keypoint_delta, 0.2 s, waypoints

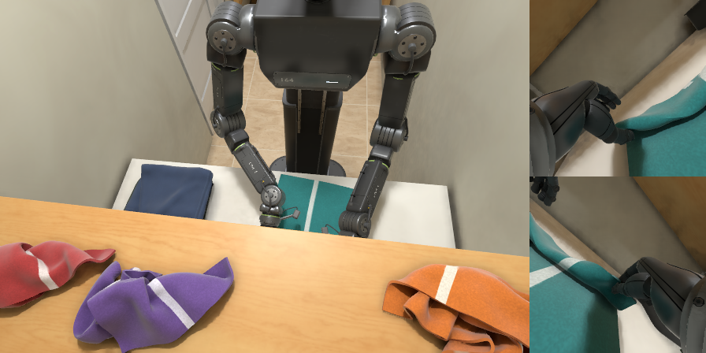R -71 939 196, -11 82 -56, -16 -57 -80, 0, tips 14 46 103, 13 55 105, 5 38 53, -8 36 47, -18 35 43. L 124 924 107, -14 83 -54, 21 56 80, 50, tips 12 -8 105, 17 -70 105, 4 -71 106, -10 -70 102, -23 -72 92. Base. Camera 977, -8 88 46, 100 9 0

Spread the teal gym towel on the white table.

R501500500499499500499499500t506536473i508461477m500500500r500499500l500500500 L501497515502502512503514515t500499500i500500500m500501500r500500500l500500500 B500500500
